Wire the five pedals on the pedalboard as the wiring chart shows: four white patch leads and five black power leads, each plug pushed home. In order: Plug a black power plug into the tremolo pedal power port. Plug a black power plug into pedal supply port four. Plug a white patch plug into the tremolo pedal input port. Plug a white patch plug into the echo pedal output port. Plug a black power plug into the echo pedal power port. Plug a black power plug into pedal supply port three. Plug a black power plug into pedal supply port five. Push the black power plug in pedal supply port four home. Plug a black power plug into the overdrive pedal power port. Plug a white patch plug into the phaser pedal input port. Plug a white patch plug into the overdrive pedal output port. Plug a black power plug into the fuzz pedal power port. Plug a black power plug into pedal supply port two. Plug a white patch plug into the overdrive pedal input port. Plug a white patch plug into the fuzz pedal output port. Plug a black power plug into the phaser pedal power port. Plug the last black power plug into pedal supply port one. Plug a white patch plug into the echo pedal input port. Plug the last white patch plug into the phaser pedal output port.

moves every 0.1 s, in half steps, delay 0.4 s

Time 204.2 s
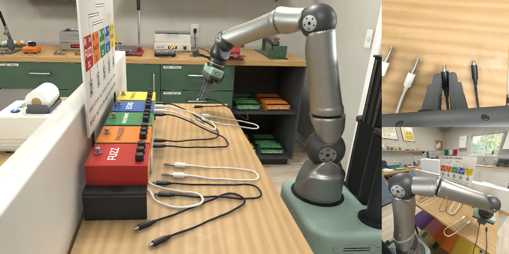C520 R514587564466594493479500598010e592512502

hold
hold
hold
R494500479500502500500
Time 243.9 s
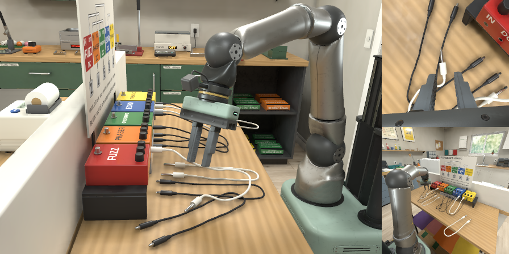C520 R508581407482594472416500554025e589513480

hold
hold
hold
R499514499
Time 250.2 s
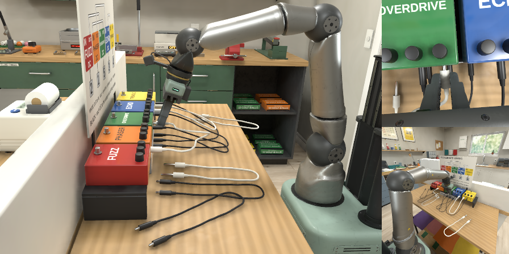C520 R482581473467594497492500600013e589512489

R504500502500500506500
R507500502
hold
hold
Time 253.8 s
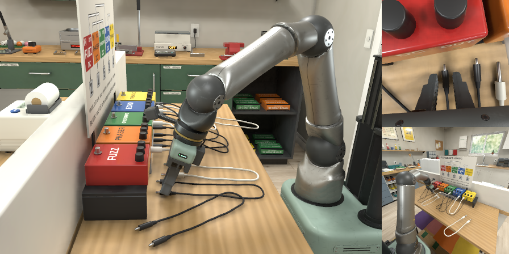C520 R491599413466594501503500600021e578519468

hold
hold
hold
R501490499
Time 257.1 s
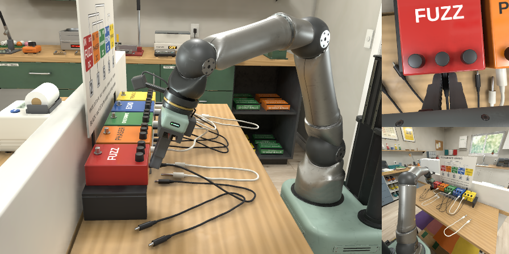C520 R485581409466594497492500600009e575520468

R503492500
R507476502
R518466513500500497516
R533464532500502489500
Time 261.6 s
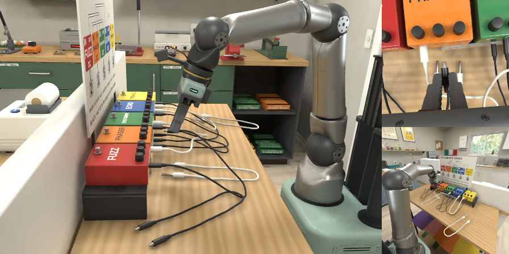C520 R494573441466594498494500600010e593511485

R487548518
R490538515
R494522508
hold
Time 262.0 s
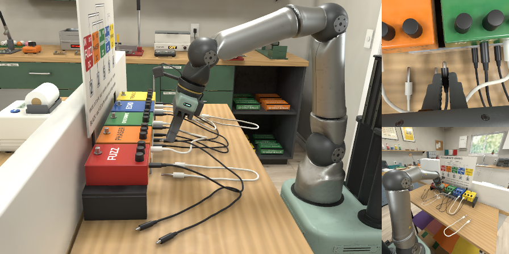C520 R490586452466594498493500600010e592511486

hold
hold
R492500500
R482500501
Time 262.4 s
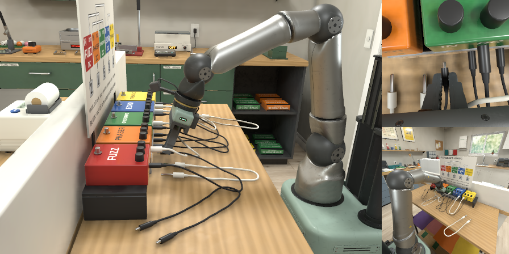C520 R488595455466594498493500600010e589512486

R476500501
R477498499
R476498501
R475498499
hold
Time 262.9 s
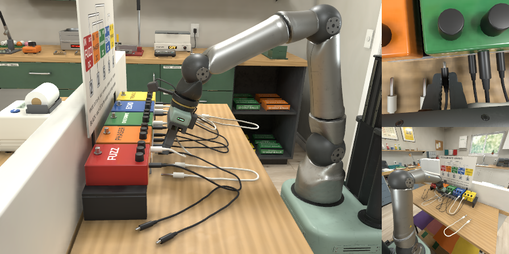C520 R486595455466594498493500600010e587512485

R483500499500500506500
R490502501
R496502501
R499502501
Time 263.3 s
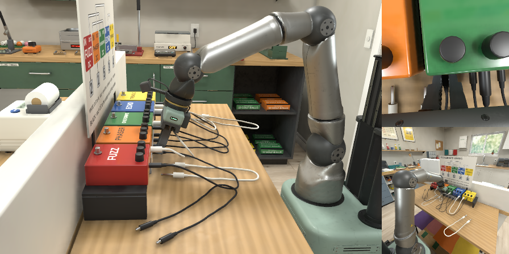C520 R483594455468595498493500600010e584514484

hold
hold
R496500501500500500514
R496500501500500500508
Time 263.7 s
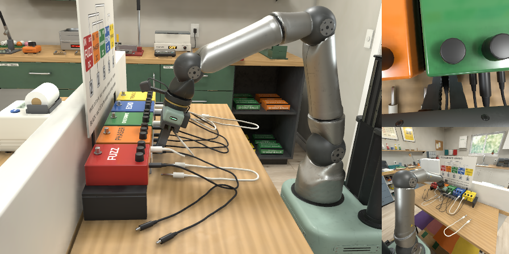C520 R483594455467594498493500600010e584513484

hold
hold
R503490500
R506472500
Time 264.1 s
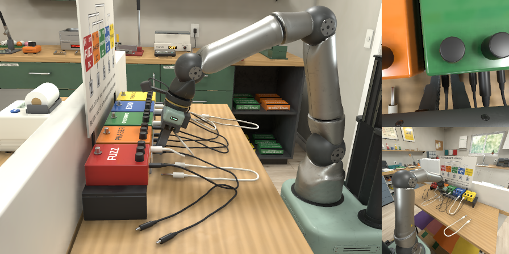C520 R482594455466594497493500600024e584513484

R508450500
R513430499500500500505
R523422492500502497514
R539426486500506492500
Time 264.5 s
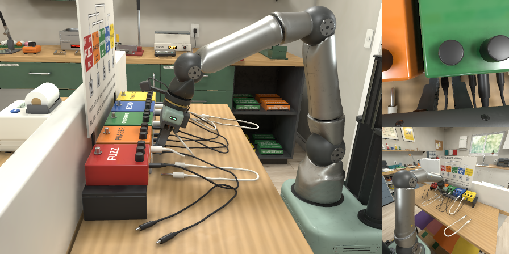C520 R483594455466594498493500600018e585513484

R554444476500510486537
R570472464501512480500
R566496462501512480537
R546510473500510486500
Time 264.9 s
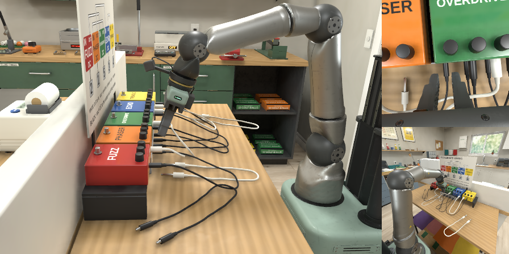C520 R486579454467594498493500600018e590512486

R523514487500506492500
R509508495
hold
hold
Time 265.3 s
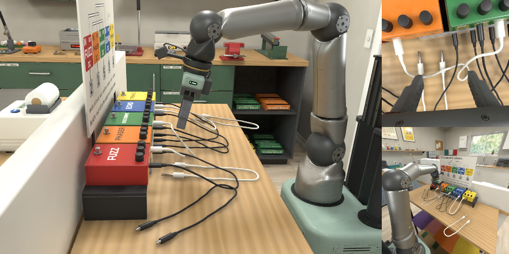C520 R499572448479598500502500600063e594511486

R500502500
R503506500500498503480
R511514500500498508500
R518526499501500516460
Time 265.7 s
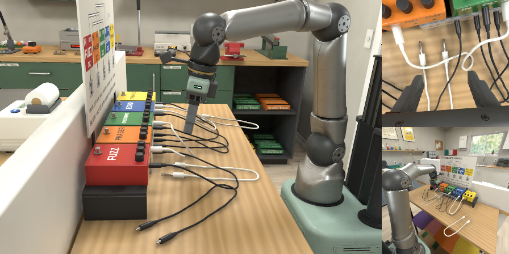C520 R502573446482598501505500600063e594511486

R524538499501498524463
R517550501499498523485
R499558501500500511500
R480564499
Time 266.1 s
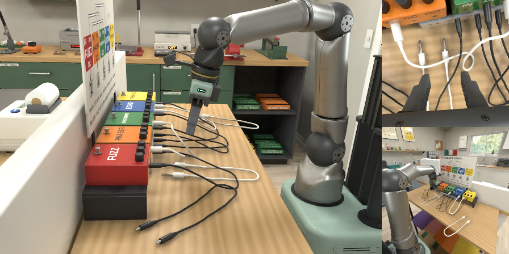C520 R504576446478598501504500600029e596511487

R476562501
R476546501
R473524501
R477506502501500501522
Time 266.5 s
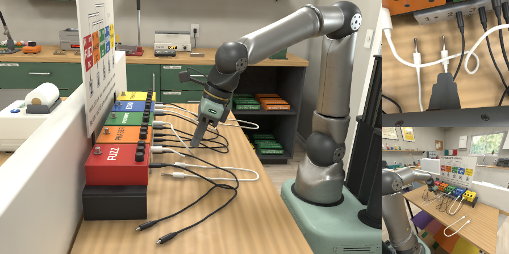C520 R505588446466594501503500600000e602510489

R489500502
hold
hold
R497504500
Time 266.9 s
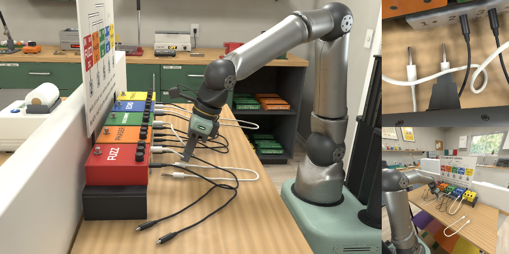C520 R500596446466594501503500600000e595511486

R496512498
R494518500
R494518500
R494514500
hold
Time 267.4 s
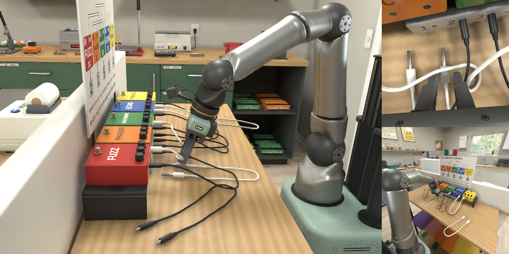C520 R499596446466594501503500600022e594511486

hold
hold
R500500500500500500490
R500500500500500500490
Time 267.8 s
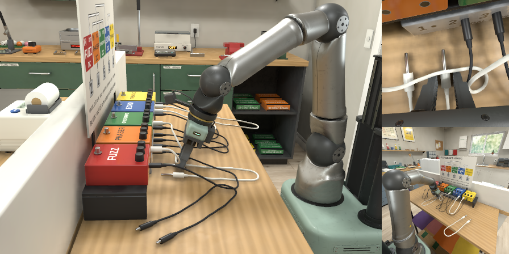C520 R498600446466594501503500600022e592511485

R500500500500500500493
R500500500500500500493
R500500500500500500494
hold
R510498496
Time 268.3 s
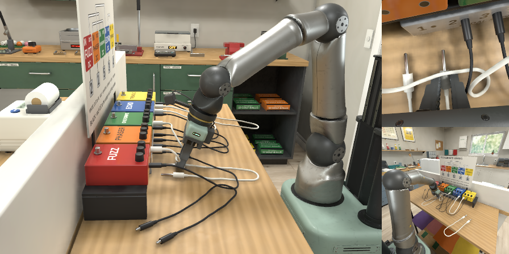C520 R498600446466594501503500600014e592512485

R527496491
R543494487
R551492485
R553478486
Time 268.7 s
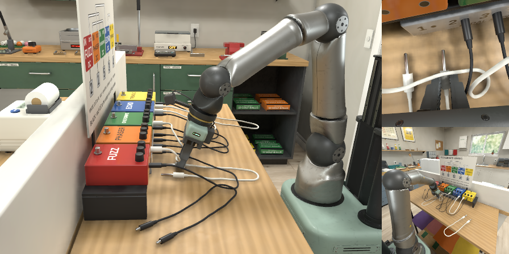C520 R498600446466594501503500600012e592511485

R548458490
R533438500499498499500
R508418512499494499500
R476420530500492500500
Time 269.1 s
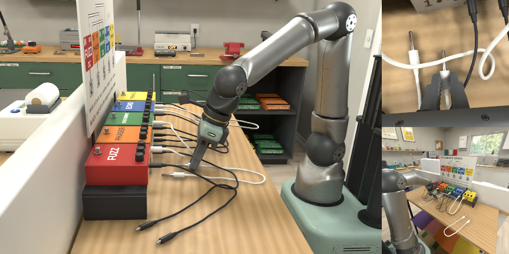C520 R508598443466594501503500600012e598510487

R445438546500490500500
R425466554500490500500
R420492556500492500500
R434512543500494500500
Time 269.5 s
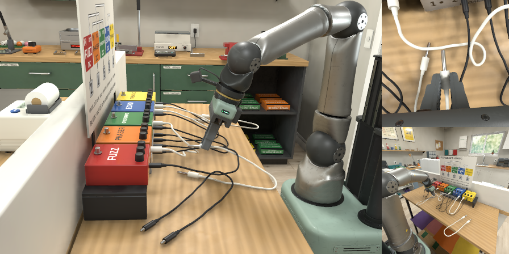C520 R512583444466594500500500600012e607510491

R457528521
R481528507
hold
R500502500
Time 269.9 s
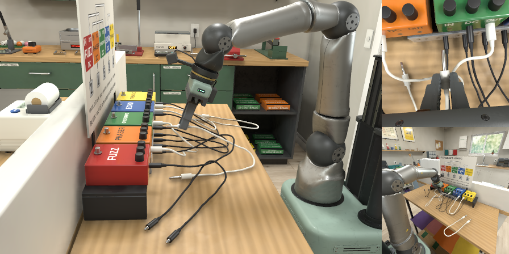C520 R497577456466594497494501600012e601510490

hold
hold
hold
hold
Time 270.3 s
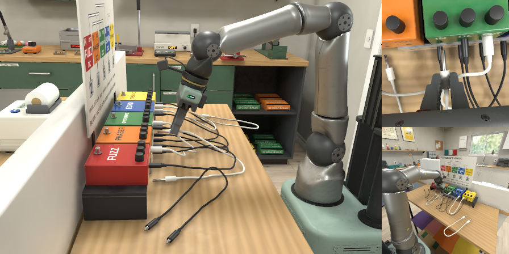C520 R493581458466594497493501600012e597511489

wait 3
R489500500
R480500499
R476500501
R475498499
R475500499
R475500499501500501500
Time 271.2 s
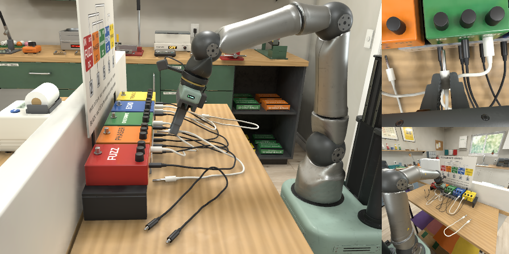C520 R492581457466594497493500600012e596511488

R472500499
R469500499
R469500499
R469500499
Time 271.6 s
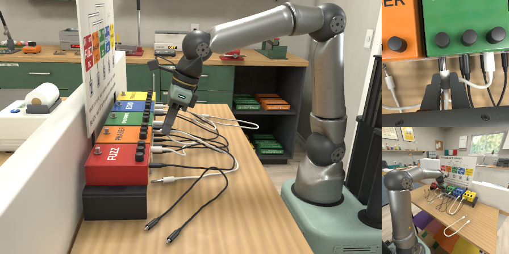C520 R487581457467594497493500600012e591512487

hold
R482498501
R493498501
R504498502
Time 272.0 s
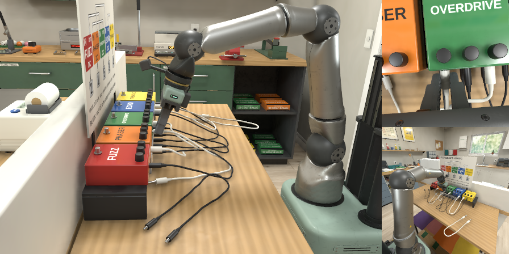C520 R482581457467594498493500600013e586513485

R506498503
hold
R506498503
hold
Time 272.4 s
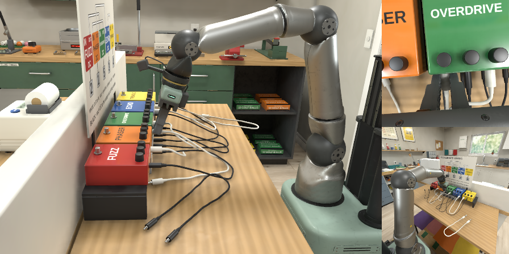C520 R482581457468595498493500600012e586513485

R506498503501500499515
R504498502501500499509
R504496502500500500505
R506484497
R513470490500498497510
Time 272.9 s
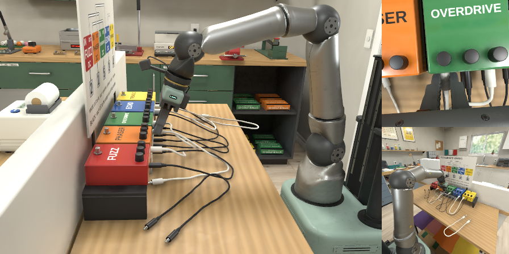C520 R482581457465594497492500600012e587512485

R528464471502490496500
R543468452500482494513
R549478438502478493500
R549494432502478490512
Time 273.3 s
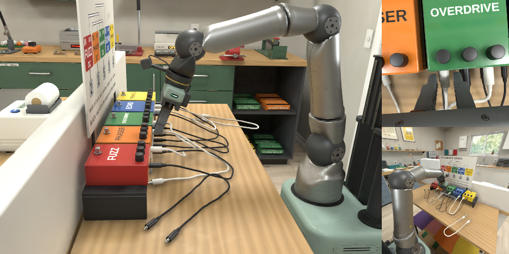C520 R483580457466594497492500600022e588512486

R549502429502476490500
R547502436502476493505
R537502449502482493500
R525502465502488496500
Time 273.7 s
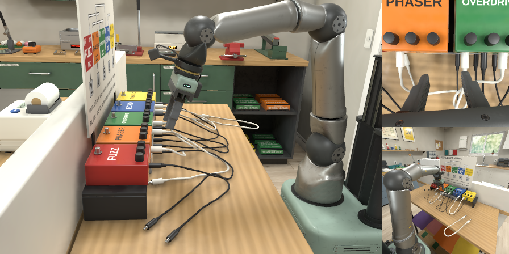C520 R491573447470595494481500598045e592511486

R510502482500494497500
R503500494
hold
hold
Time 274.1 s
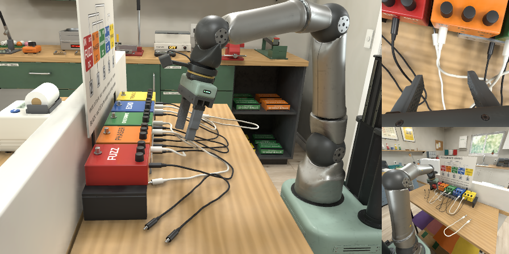C520 R501573434477597491465500594062e592512484

R503500500498500507491
R507502499494500514472
R513504499491500522500
R511506498489500529480
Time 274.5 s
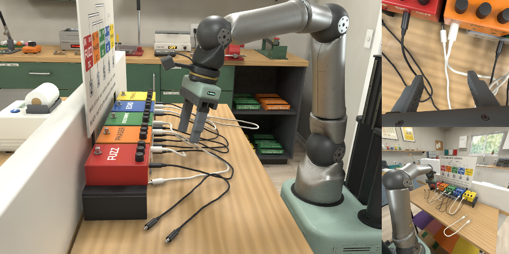C520 R502574431478597491462500593062e592512483

R516504496486500532500
R513506496486500532486
R504514493488500528500
R490526487491500522500
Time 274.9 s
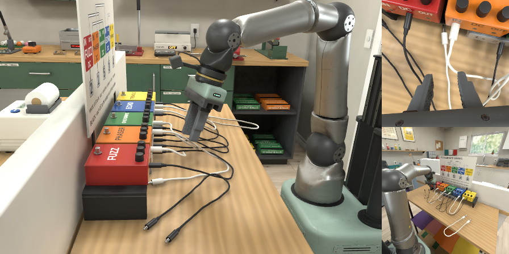C520 R503574431469594487462500593034e598510487

R472538485495500513500
R459544483
R452548482
R454548480
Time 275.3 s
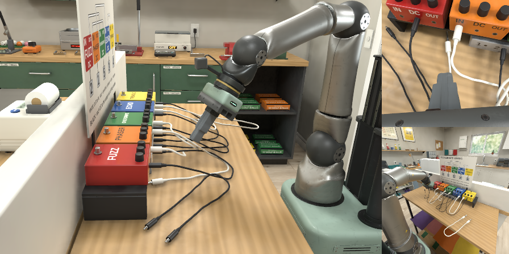C520 R506576430448582478462500593000e610510492

R454548480
R458544485
R473530503
R490514518499500501524
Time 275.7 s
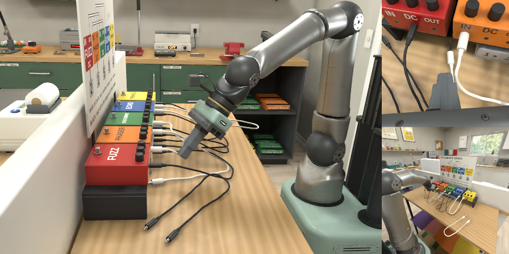C520 R498586426443579477462500593000e602510488

R499504517
hold
R498502510
R497504508
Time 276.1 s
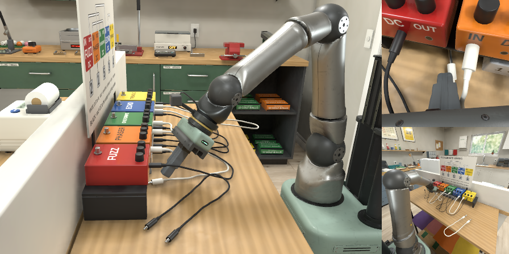C520 R489595424443579477462500593000e592512483

R491510505
R486518502
R482522501
R480522502499500499478
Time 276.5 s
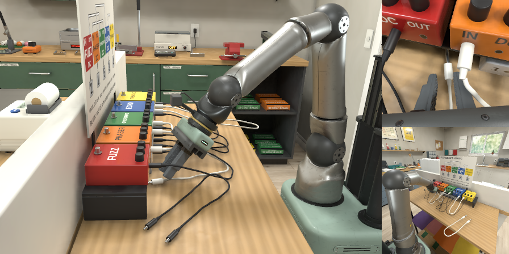C520 R489595425443579477462500592023e592512483

R484520504
R490516501
hold
R496512498
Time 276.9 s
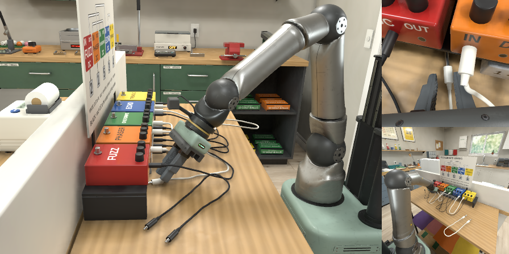C520 R487597424442578477462499593022e590512482

R510502496500500497500
R529486492
R544466489
R550448489
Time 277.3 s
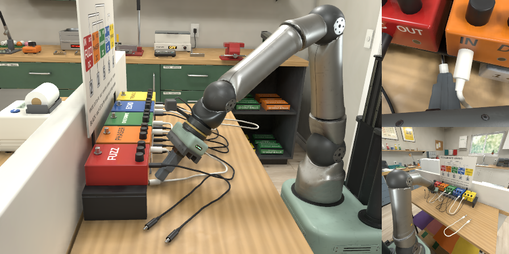C520 R486598424442578477462500593000e589513482

R537430493500502500500
R521418494500506500500
R510434490500516497500
R502458487499528499500
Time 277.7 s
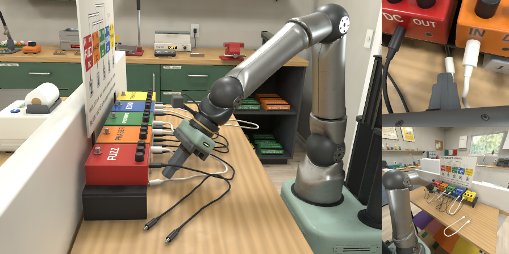C520 R492594423443579477462500593000e593511483

R496484484500534500500
R496504484501532501500
R492522488501522501500
R492528494500514500500
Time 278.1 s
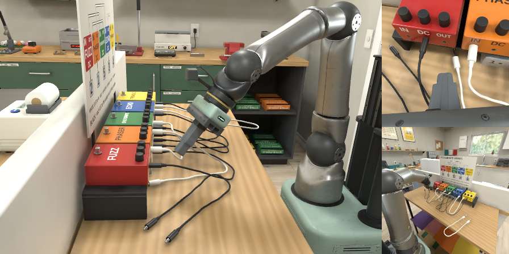C520 R497578421442579480468500595000e601510487

R494520497
hold
hold
R498512504499494501514
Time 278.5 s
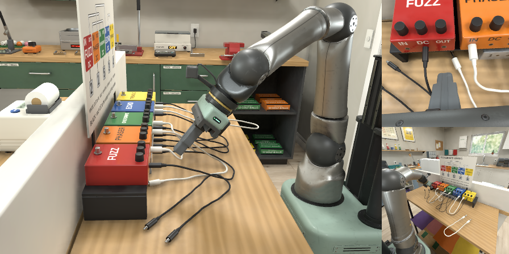C520 R496578418439579494490500599000e596511482

R495524510500488503521
R492530515500482503500
R491536517498480504505
R484536518498480504500
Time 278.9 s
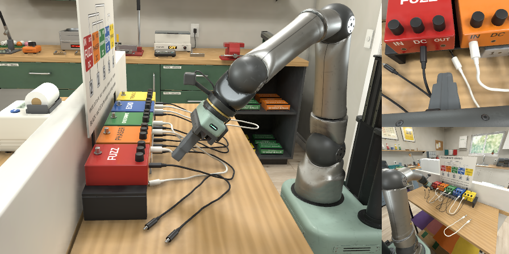C520 R496581418439579495493500600000e595511481

R475536515500478503500
R467534515500480500500
R464530512500486500500
R467528506500492500500
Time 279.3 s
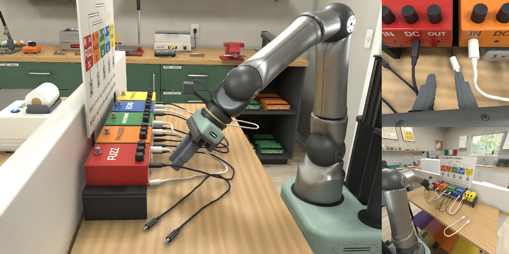C520 R494587421438577487481500598026e595511483

R472528502
R475526499
R477522496
R484514498
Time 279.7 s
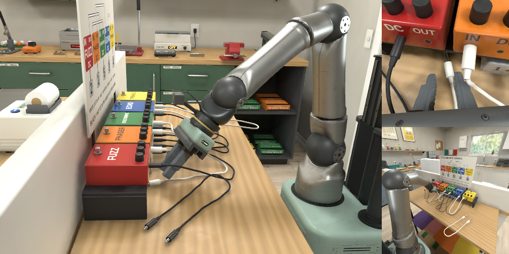C520 R488594423439576479467500594025e592512483

hold
R496504498
hold
hold
